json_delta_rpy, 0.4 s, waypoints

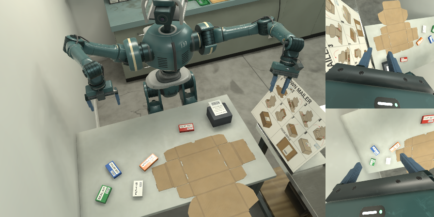R 389 -399 430, 0 0 -100, 0 100 0, 110. L 531 380 408, 36 -34 -87, -42 -89 17, 43. Base. Camera 1217 -277 1284, -64 11 -76, 25 96 -8

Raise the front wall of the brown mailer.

{"right": {"position": {"x": 0.2, "y": 0.0, "z": 0.3}}, "left": {"position": {"x": -18.7, "y": -161.1, "z": -9.9}, "rotation": {"roll": 16.0, "pitch": 3.2, "yaw": -21.4}}, "base": {"forward": 0.1, "left": -0.2, "turn_left": 0.0}}
